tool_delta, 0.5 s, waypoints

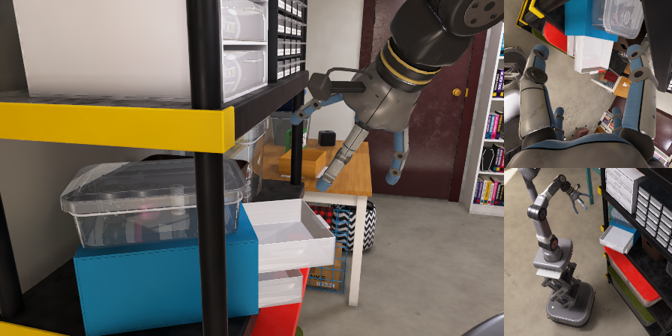R 120 125 488, -27 77 58, 48 -41 77, 126, tips 0 -72 123, 72 0 123, 0 72 123, -72 0 123. Camera 477, 0 30 95, 100 1 0

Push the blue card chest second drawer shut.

R499500500500500500374t500595488i445500507m500445507r555500507
